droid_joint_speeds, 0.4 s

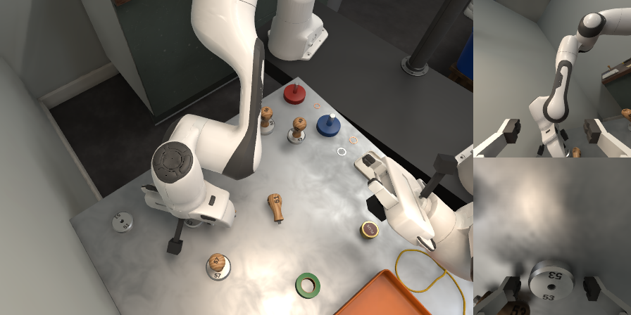R joints 13 46 10 89 -10 46 -3, 713 -101 17, -1 0 -100, 50 -87 0, 76. L joints -4 8 5 152 112 109 -17, 470 143 256, 20 -88 43, -72 -43 -54, 76. Camera 822 163 796, -33 -34 -88, -71 70 0

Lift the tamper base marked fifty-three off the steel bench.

[0.00, 0.01, 0.00, -0.01, 0.00, 0.00, 0.00, 0.54, -0.01, -0.01, 0.02, 0.01, 0.02, -0.01, 0.76, 0.04]
